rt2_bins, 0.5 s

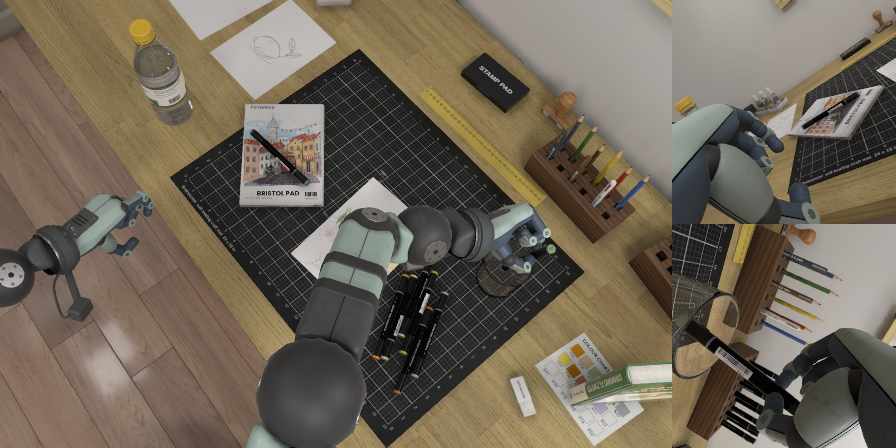R 527 -605 145, -45 -72 -53, 86 -51 -2, 2, tips 15 27 91, 16 46 92, 6 38 52, -8 36 47. L 600 -65 100, 21 -43 -88, -78 46 -42, 20, tips 13 -16 91, 14 -62 92, 5 -36 62, -8 -34 56. Camera 252 -327 945, 38 -1 -93, -3 -100 0

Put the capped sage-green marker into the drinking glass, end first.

0 129 129 99 128 128 128 255 128 128 128 128 128 128 128 128 128 128 128 128 128 128 128 128 128 128 190 128 128 128 128 128 128 128 128 128 128 128 128
